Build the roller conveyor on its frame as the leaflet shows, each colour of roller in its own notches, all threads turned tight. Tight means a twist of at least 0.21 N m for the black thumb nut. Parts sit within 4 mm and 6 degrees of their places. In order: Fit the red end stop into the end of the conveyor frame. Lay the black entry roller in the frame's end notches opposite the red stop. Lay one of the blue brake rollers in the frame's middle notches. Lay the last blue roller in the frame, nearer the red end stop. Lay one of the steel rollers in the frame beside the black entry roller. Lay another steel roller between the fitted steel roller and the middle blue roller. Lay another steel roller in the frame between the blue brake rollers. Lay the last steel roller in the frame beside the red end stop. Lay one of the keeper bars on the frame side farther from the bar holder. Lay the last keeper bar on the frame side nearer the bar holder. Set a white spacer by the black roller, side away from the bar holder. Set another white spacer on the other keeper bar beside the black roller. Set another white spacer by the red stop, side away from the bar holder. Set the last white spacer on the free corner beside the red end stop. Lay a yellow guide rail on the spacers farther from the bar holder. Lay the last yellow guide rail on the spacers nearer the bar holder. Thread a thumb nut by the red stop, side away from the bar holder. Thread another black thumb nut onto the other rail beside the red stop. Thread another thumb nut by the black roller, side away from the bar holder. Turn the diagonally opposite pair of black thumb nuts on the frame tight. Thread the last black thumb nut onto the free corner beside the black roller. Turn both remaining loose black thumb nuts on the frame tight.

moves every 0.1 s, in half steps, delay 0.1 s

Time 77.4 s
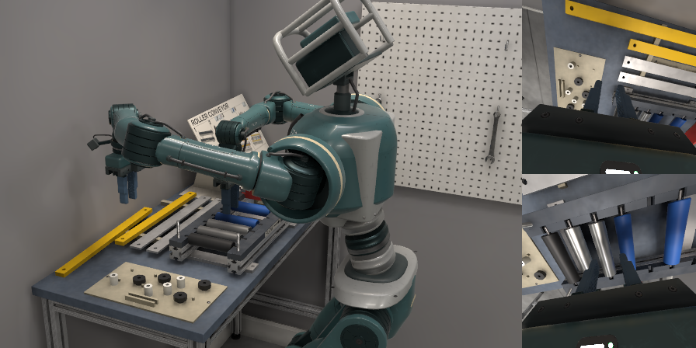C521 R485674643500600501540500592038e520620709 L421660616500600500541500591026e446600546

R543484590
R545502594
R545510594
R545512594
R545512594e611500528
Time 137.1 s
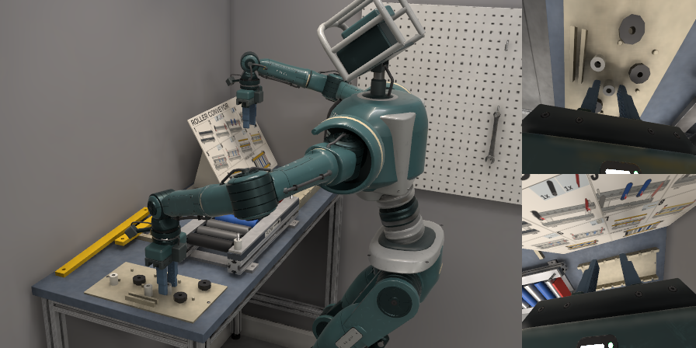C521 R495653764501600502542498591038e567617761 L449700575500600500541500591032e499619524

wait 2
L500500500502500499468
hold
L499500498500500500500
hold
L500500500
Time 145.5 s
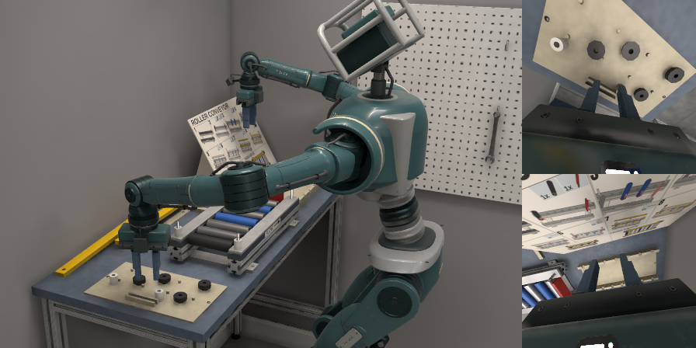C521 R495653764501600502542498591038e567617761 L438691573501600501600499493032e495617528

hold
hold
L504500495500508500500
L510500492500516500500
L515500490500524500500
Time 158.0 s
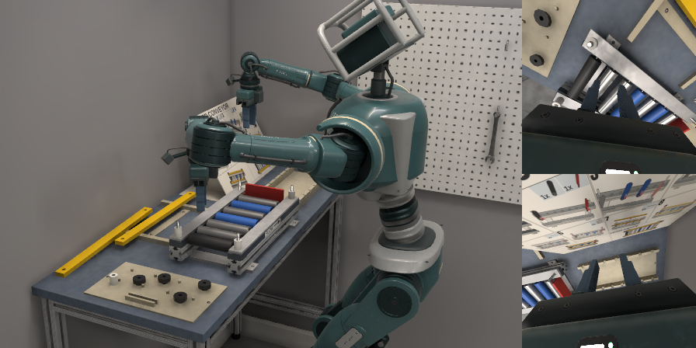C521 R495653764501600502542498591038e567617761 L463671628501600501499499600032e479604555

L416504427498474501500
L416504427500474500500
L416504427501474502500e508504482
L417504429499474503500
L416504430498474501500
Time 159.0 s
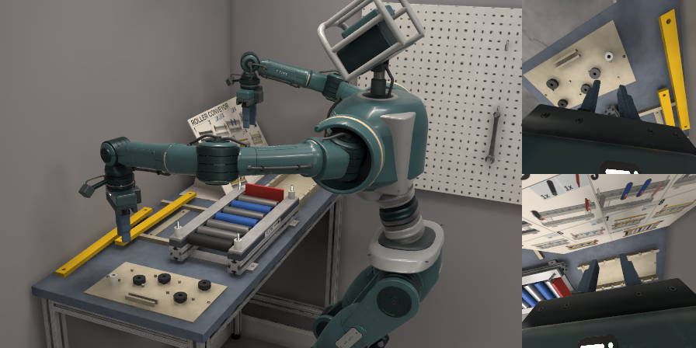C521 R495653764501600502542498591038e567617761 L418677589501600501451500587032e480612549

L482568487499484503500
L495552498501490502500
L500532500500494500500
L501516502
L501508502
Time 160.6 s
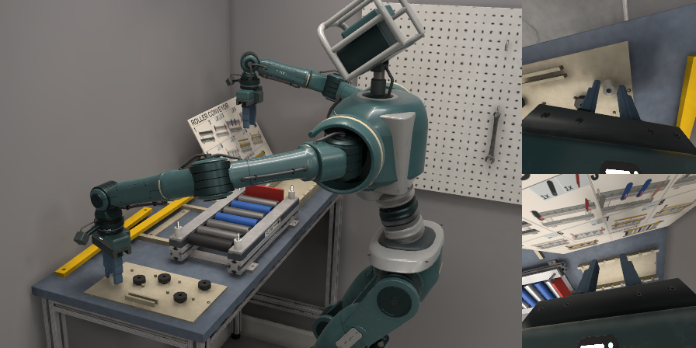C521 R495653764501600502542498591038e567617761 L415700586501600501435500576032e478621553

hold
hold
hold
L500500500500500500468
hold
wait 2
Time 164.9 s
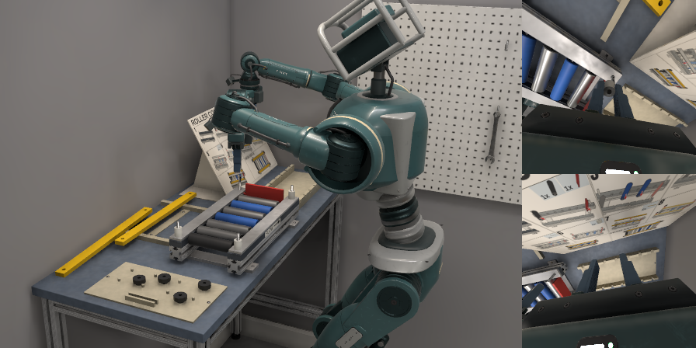C521 R495653764501600502542498591038e567617761 L489669702502600500507499600018e486606628

L502508504
L500504500
hold
hold
L500500500
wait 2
L500502500
L500508500499502498500
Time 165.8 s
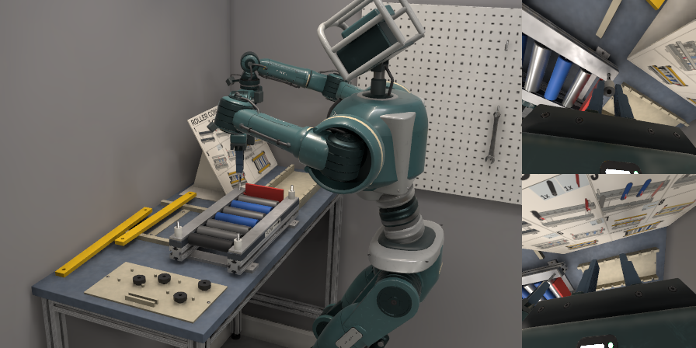C521 R495653764501600502542498591038e567617761 L489671704501600501507499600018e487607628

L500510500
L500512500
L500512500
L502512499
L500510500
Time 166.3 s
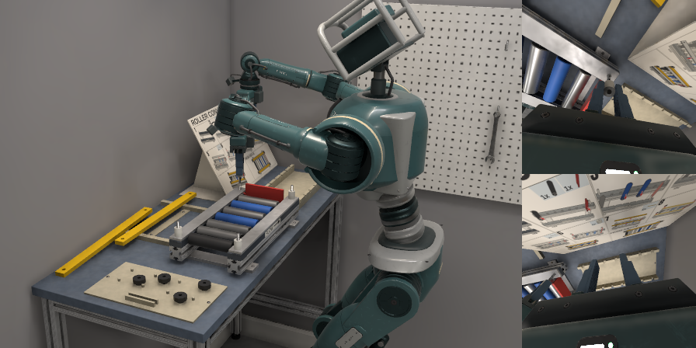C521 R495653764501600502542498591038e567617761 L489673704502600500508499600018e487608629

L499510498
L499510498
L500512500
L500512500
L500512500
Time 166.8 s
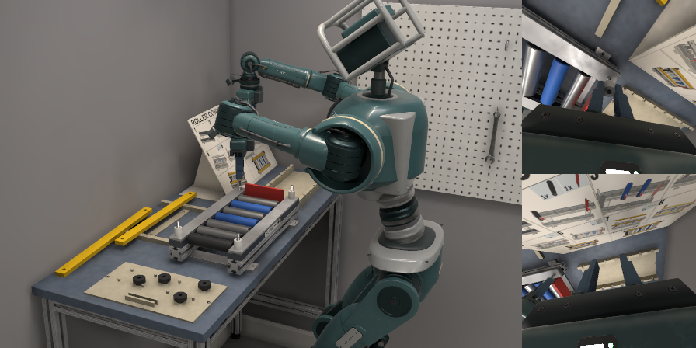C521 R495653764501600502542498591038e567617761 L489676703502600500508499600018e486609629

L500510500
L500510500
L500510500
L500512500
L500512500
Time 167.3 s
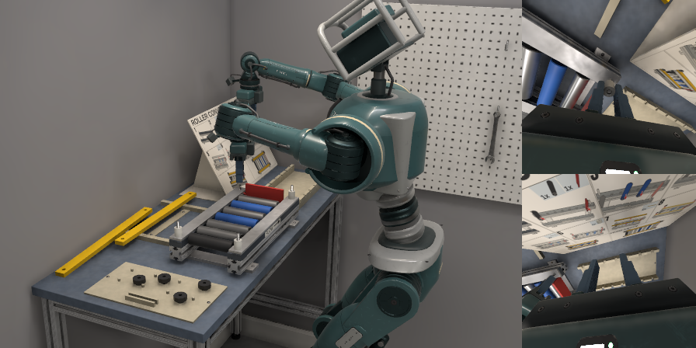C521 R495653764501600502542498591038e567617761 L489679703502600500508499600018e486611629

L500510500
L500510500
L500512500
L500512500
L500512500
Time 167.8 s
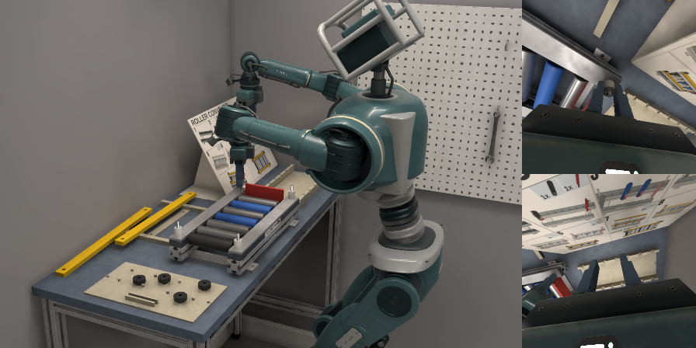C521 R495653764501600502542498591038e567617761 L489682703502600500508500600018e486613629

L500508500
hold
hold
L500500500500500500514
hold
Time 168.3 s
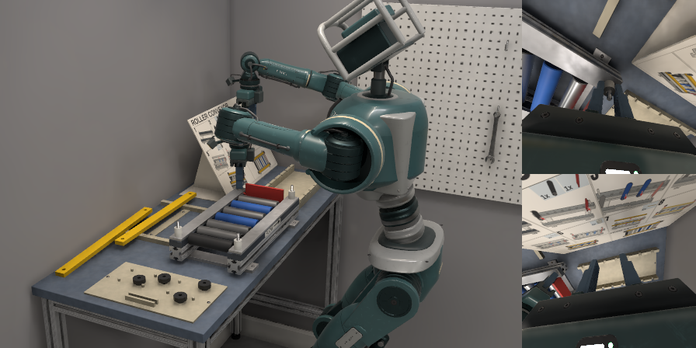C521 R495653764501600502542498591038e567617761 L489684703502600500508499600019e486614629

hold
hold
L500486500500502500500
L500462500498504501500
L494440497497520504500
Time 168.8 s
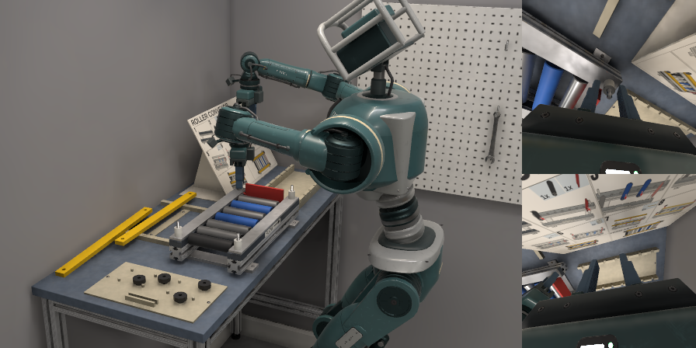C521 R495653764501600502542498591038e567617761 L489682703502600500509500600032e486613629

L483430489497542506500
L461442478497560506500
L438470466495568507500
L420494455494572510500
L407504448494578510500
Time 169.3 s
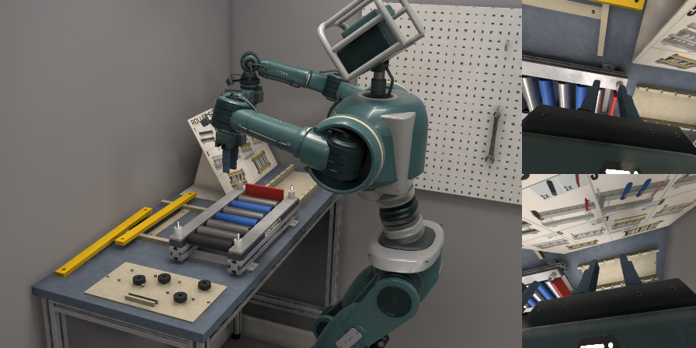C521 R495653764501600502542498591038e567617761 L477669696494600498558505581032e483606622

L401508445494584510500
L401510445494586510500
L404510446493584513500
L408508450495580512500
L421508457494572510500
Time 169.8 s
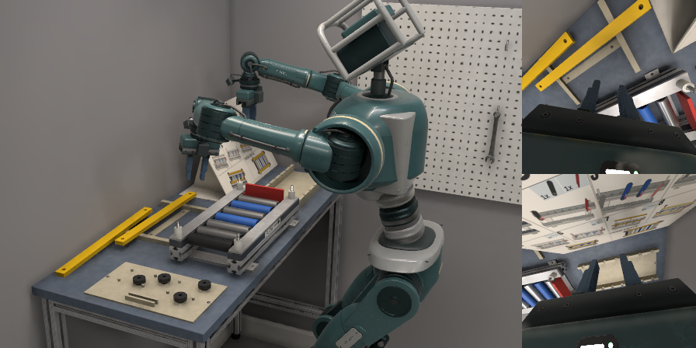C521 R495653764501600502542498591038e567617761 L451671682483599503597516519032e476607607

L435506465495558507500
L448506472497546506500
L454504475498540505500
L457508476497540504500
L458512478496538505500
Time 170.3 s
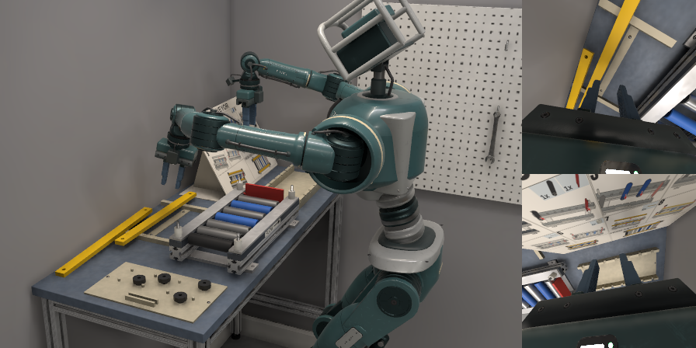C521 R495653764501600502542498591038e567617761 L437673674480598508594522475032e473610599

L464514481497532504500
L476516486499520503500
L486514492499508503500
hold
L501504502500500500500
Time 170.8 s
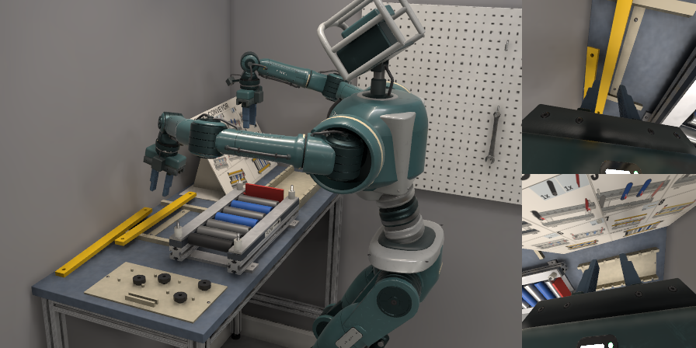C521 R495653764501600502542498591038e567617761 L431676671479597510589524460032e473612596

hold
hold
hold
L500518512500500500506
L499538523
L500556534
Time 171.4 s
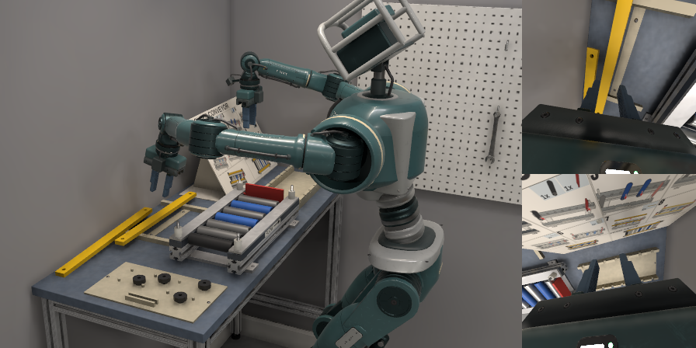C521 R495652764501600502542498591038e567617761 L431679672479597510589523460038e473615599

L501562538
L500562537
L499558530
L495550521
L493542513
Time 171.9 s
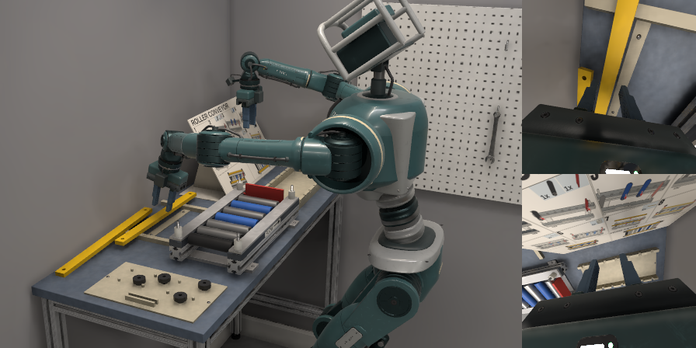C521 R495653764501600502542498591038e567617761 L431695681479597510589523460038e477625611

L494530506
L496520502
L498510501
L498504501
hold
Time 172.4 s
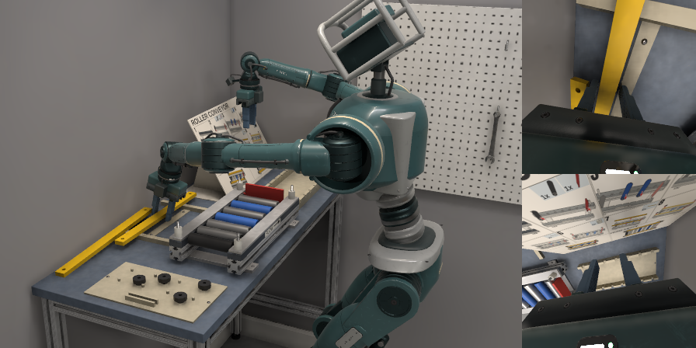C521 R495653764501600502542498591038e567617761 L430701682479597510589523460038e478628614

hold
hold
L500500500500500500462
hold
hold
hold
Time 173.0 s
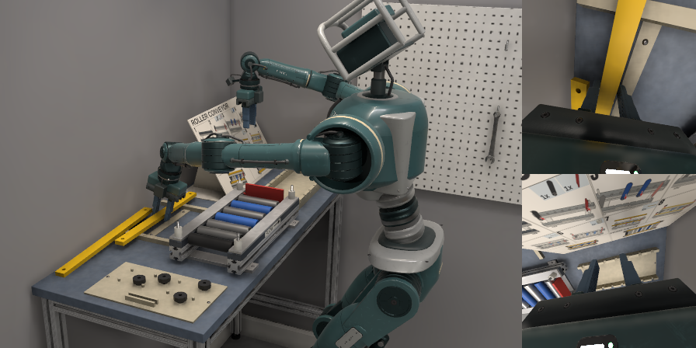C521 R495653764501600502542498591038e567617761 L430701682479597511589523460029e478628614

hold
hold
L504488498
L509464495
L514436492
L524416489
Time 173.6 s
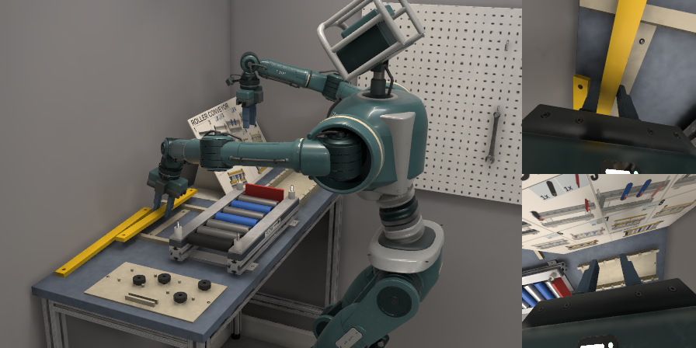C521 R495653764501600502542498591038e567617761 L432694682479597511589524460029e476624610

L539408483e485432456
L556414474
L573432467
L585454460
L595470457
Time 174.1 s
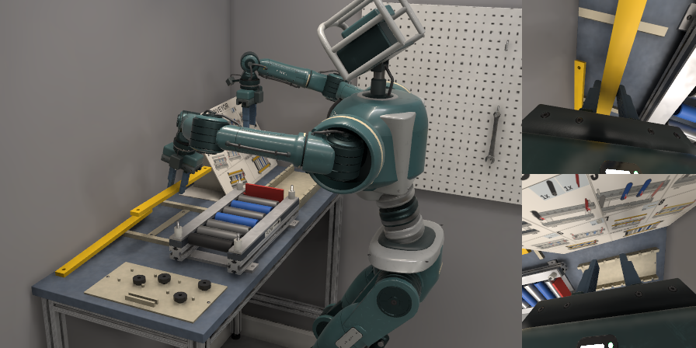C521 R495653764501600502542498591038e567617761 L448675674478597511588524460029e473608595

L598482455
L600488454
L600490454
L600488454e505476472
L601488456e505474477
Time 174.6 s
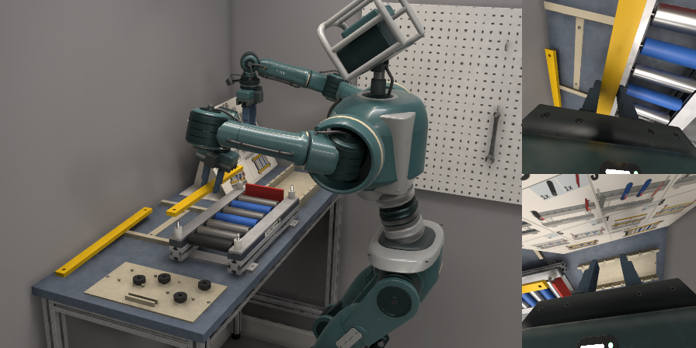C521 R495653764501600502542498591038e567617761 L474671662479597510589524460029e473602584

L600490454e505478481
L597490456e506482490
L588492461e505484497
L576492467
L564496471
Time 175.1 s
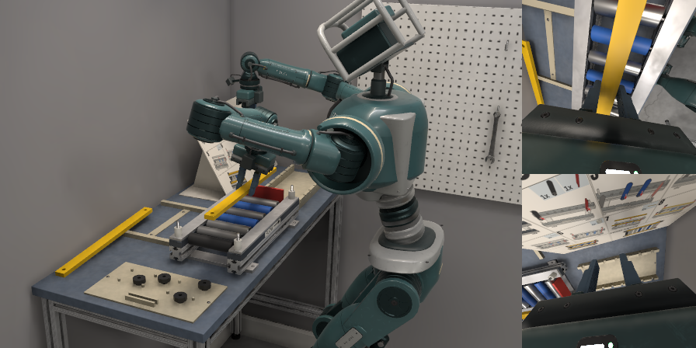C521 R495653764501600502542498591038e567617761 L498668651479597510589524460029e475597581

L559500474
L553508475
L544520480500500500500
L529524486
L515520494
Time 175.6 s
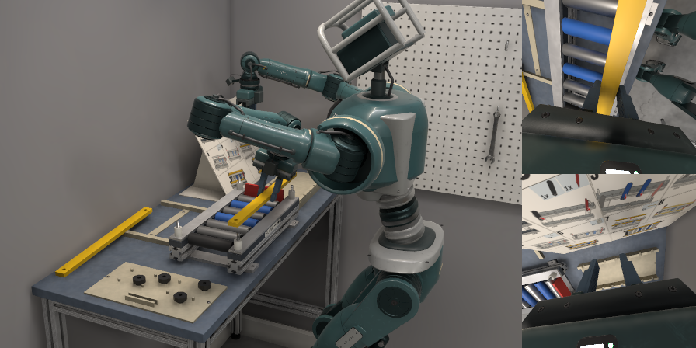C521 R495653764501600502542498591038e567617761 L510671646479597510589524460029e475597585

L504512498
L500506500
hold
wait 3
L500502500
L500506500
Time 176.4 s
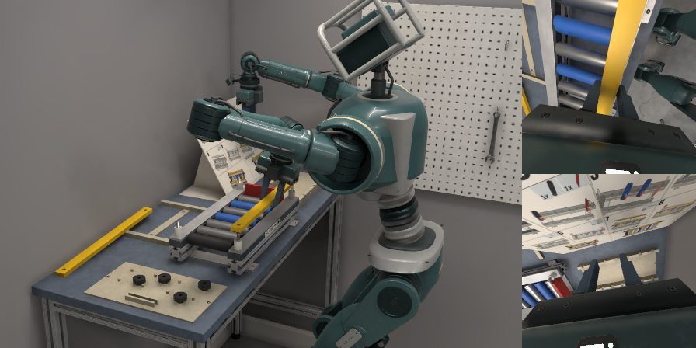C521 R495653764501600502542498591038e567617761 L511673645479597510589523460029e474598586

L500510500
L500510500
L500510500502500499500
L500510500
L500510500
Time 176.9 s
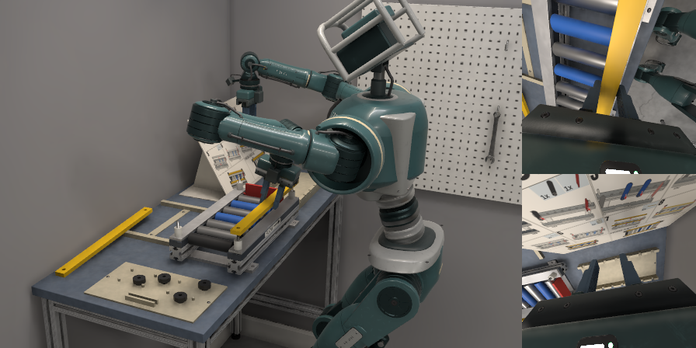C521 R495653764501600502542498591038e567617761 L510676646479597511589523460029e474600586

L500510500
L500510500
L500510500
L500510500
L500512500e502500508
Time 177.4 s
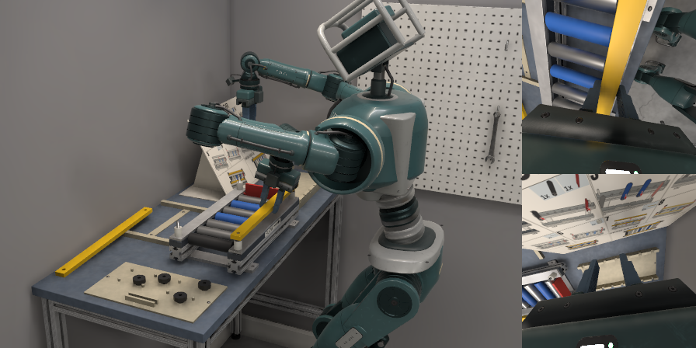C521 R495653764501600502542498591038e567617761 L510678646479597511589523460029e473602587

L500508500
hold
L500500500
hold
hold
hold
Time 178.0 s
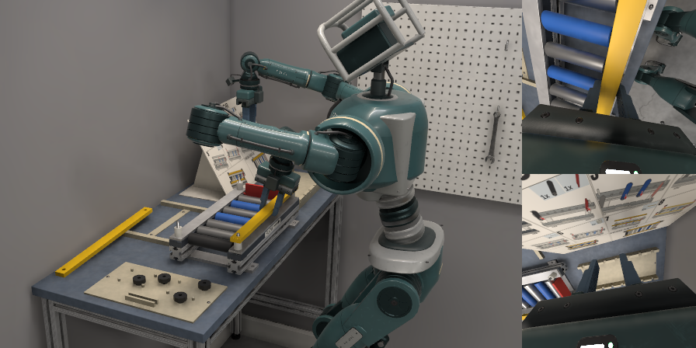C521 R495653764501600502542498591038e567617761 L510680646479597511589523460029e473602587

L500500500500500500510
L500500500500500500509
hold
hold
L504488498
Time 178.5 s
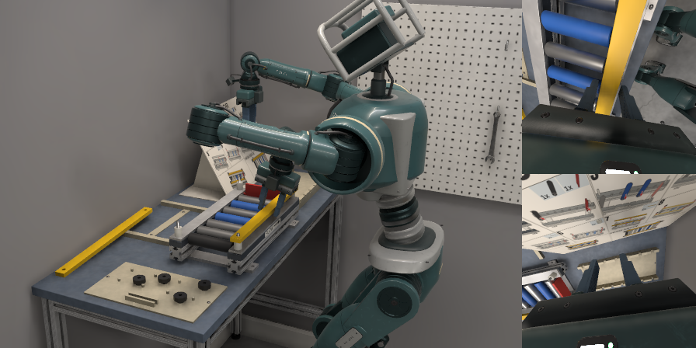C521 R495653764501600502542498591038e567617761 L510680646479597510589523460038e473602587

L507468496
L499456494
L479458491501500502500
L455472488
L435490490501500502500
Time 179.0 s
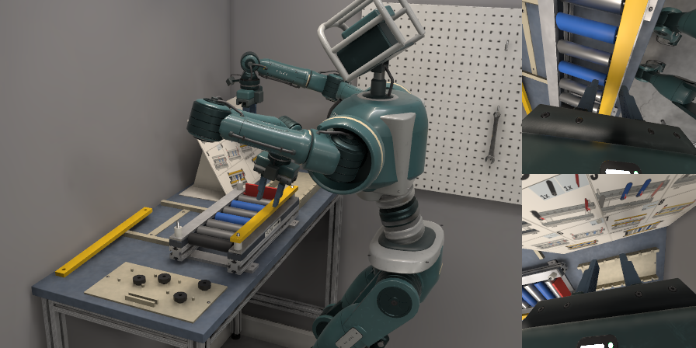C521 R495653764501600502542498591038e567617761 L507671644478597511588524460038e475597579

L416502489502500504500
L402504488504500503500
L395504487e510514431
L392504486502500504500e511510446
L392506486502500504500e510512456
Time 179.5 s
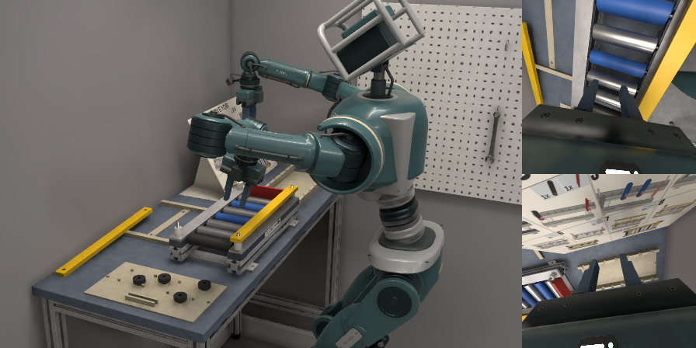C521 R495652764501600502542498591038e567617761 L481672640477596513588527461038e477601562

L394506485502498504500
L395504487504498503500
L393504488505500504500
L393504488
L392504486502500504500
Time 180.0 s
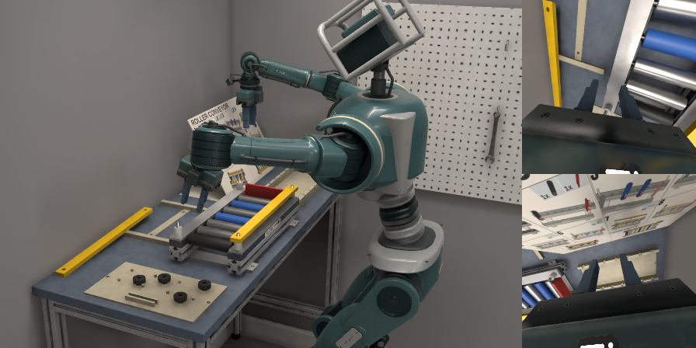C521 R495653764501600502542498591038e567617761 L455673637475595516588530462038e478605555

L392502486502500504500e497506506
L393504488502500504500e495504512
L397504488502500504500
L406504488502500504500
L420502492502500504500
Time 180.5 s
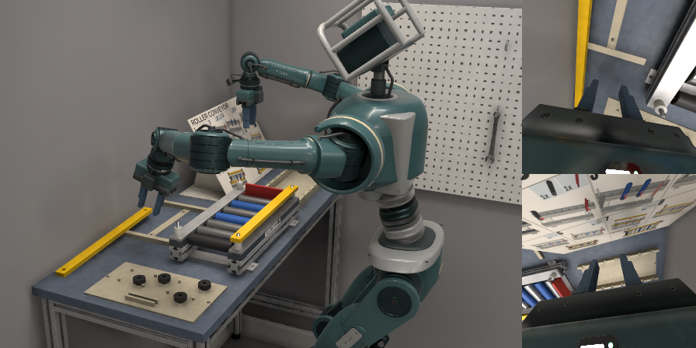C521 R495653764501600502542498591038e567617761 L424674633472594518587533463038e476609559

L437502494502498504500
L447504495
L451504495
L453506494501500502500
L456510495
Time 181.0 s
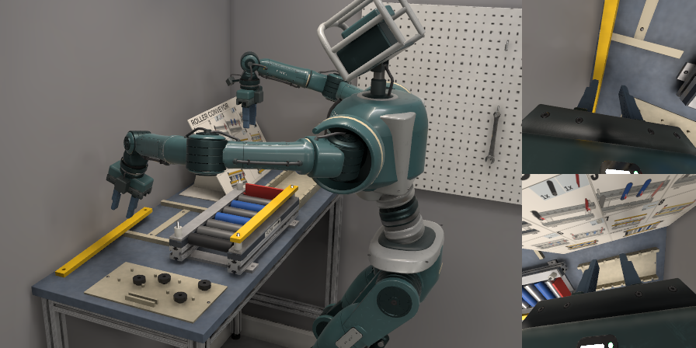C521 R495653764501600502542498591038e567617761 L410676631471594519587534464038e474612565

L461512496501500502500
L474514498
L487512498501500502500
L495508498
L499504498
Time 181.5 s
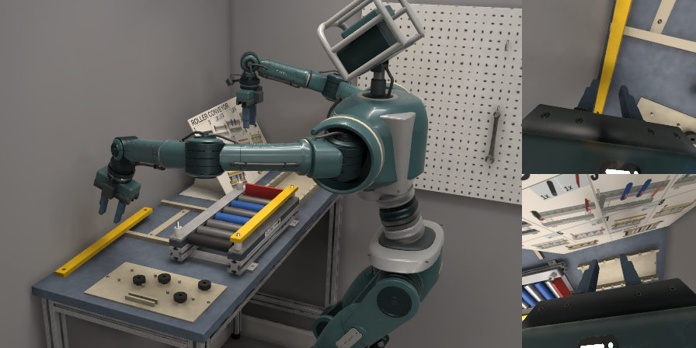C521 R495653764501600502542498591038e567617761 L404679631470593519586535464038e473614568

hold
hold
hold
L501514518
L502530537
L504546557
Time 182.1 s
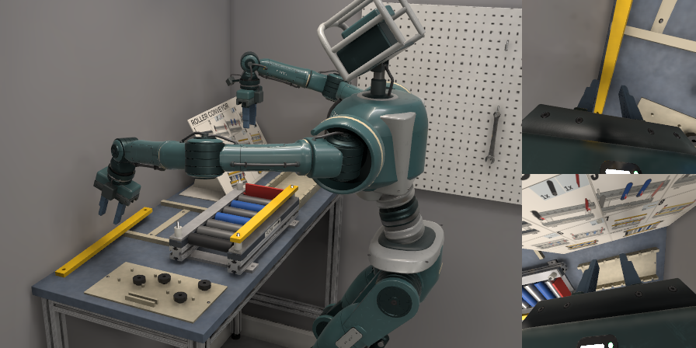C521 R495652764501600502542498591038e567617761 L404681633470593519586535464038e473616571

L503552564502500499500
L503554564
L502552558
L499548544
L494542526
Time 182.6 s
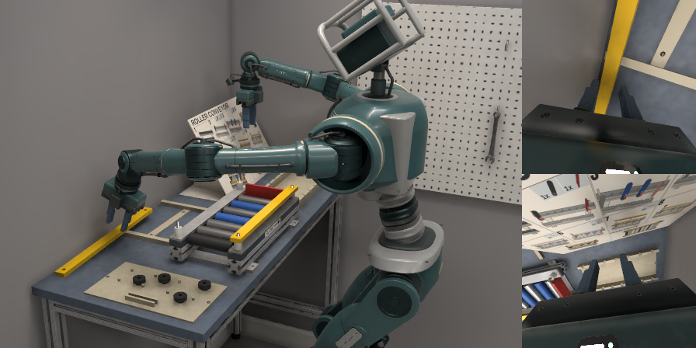C521 R495653764501600502542498591038e567617761 L404694649470593520587535464038e472624587

L492532514
L494522506
L496512502
L496506502
hold
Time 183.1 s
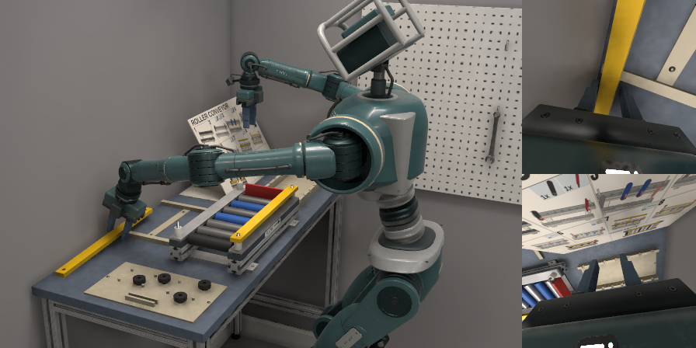C521 R495653764501600502542498591038e567617761 L403701651470593520587535465038e472628591

hold
hold
L500500500500500500462
hold
L500500500
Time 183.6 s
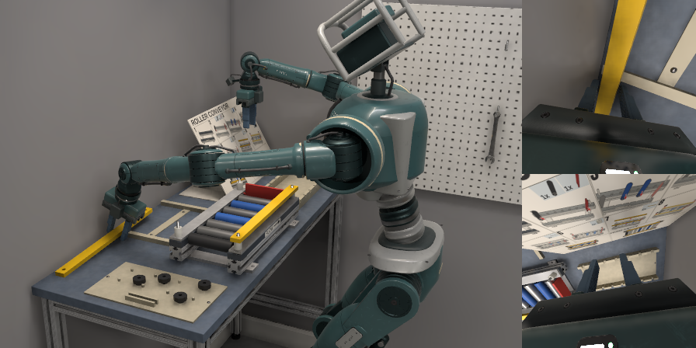C521 R495653764501600502542498591038e567617761 L403701652470593520587535465030e473629592

hold
L505488497
L515466494
L532446496
L557438503498500501500e494440451
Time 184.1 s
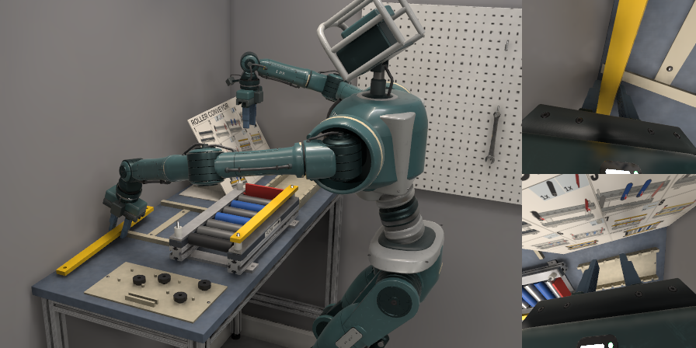C521 R495653764501600502542498591038e567617761 L405697651470593520587535465029e472624586

L577444512e499440457
L592456522497500499500e501452472
L600466527497500499500e501462486
L600468532e503462494
L600468532498502501500
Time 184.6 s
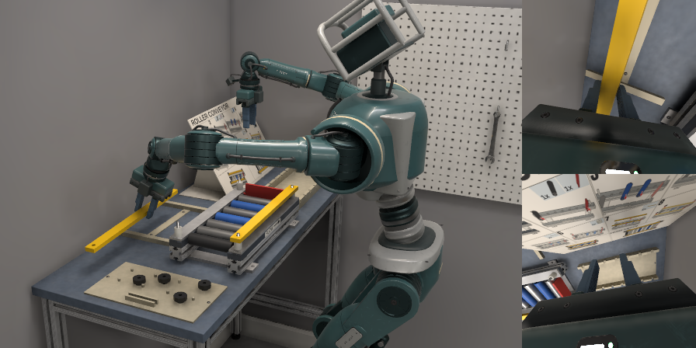C521 R495653764501600502542498591038e567617761 L427684656469593519586535464029e472611579

L600468532496502502500
L599468530
L596470529497500499500
L585472526497500499500
L570478523
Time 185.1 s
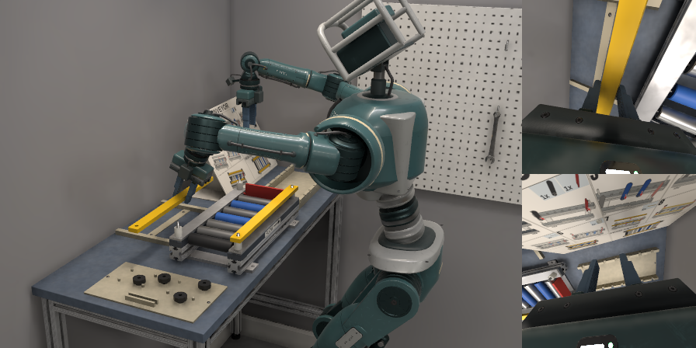C521 R495653764501600502542498591038e567617761 L453676664469594517586535463029e473603583

L553484517
L544486514
L539488513498500501500
L539490513e505484522
L538494511e505486522
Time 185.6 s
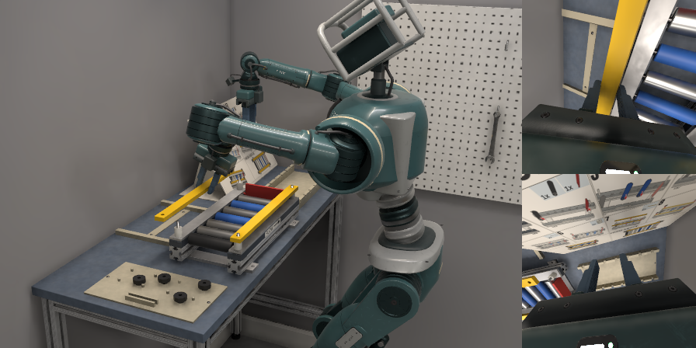C521 R495653764501600502542498591038e567617761 L465672668469594516586535462029e474601587

L536498512e504490520
L530502509
L517506506
L505506502
L502506499
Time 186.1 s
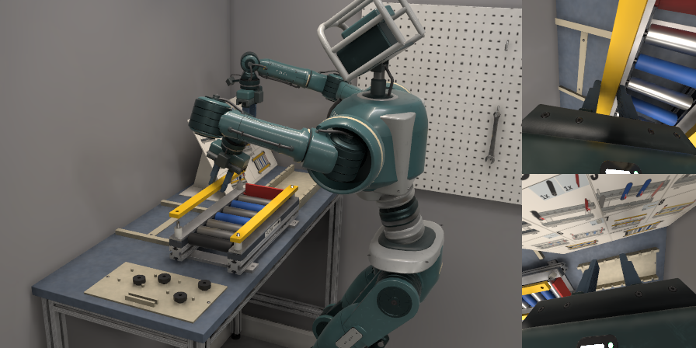C521 R495653764501600502542498591038e567617761 L474672671468594515586535462029e475599592

hold
hold
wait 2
L500502500
L500506500498500501500
L498510501
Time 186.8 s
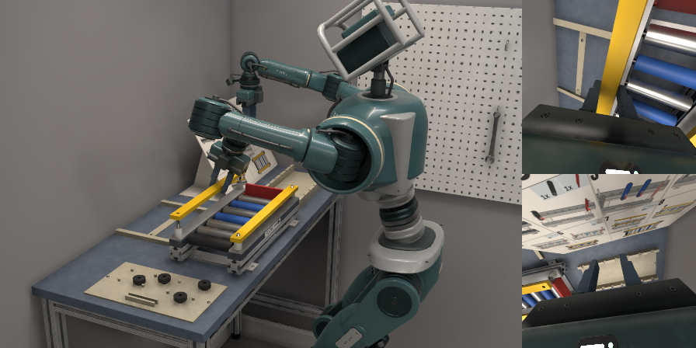C521 R495653764501600502542498591038e567617761 L474674670468594515586535462029e474599592

L499510503
L501510502
L500510500
L500510500
L500510500
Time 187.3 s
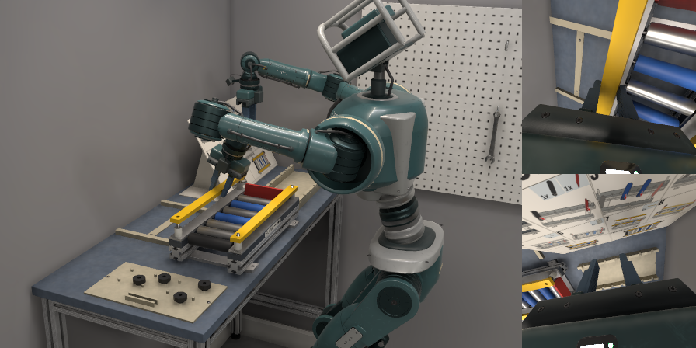C521 R495653764501600502542498591038e567617761 L474677671468594515586535462029e474601593

L500512500
L500512500
L500510500
L500510500
L502508499
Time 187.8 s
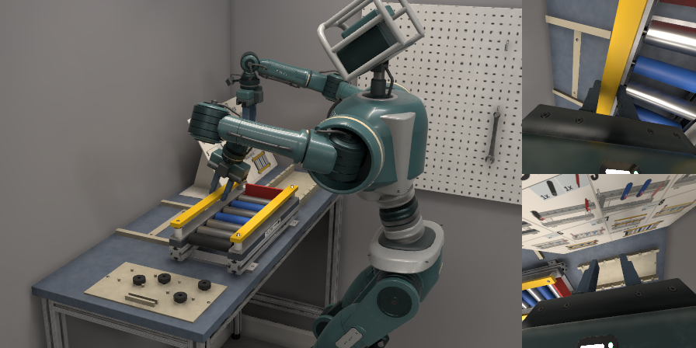C521 R495653764501600502542498591038e567617761 L474680671468594515586535462029e474603594

hold
hold
hold
L500500500500500500510
L500500500500500500509
hold
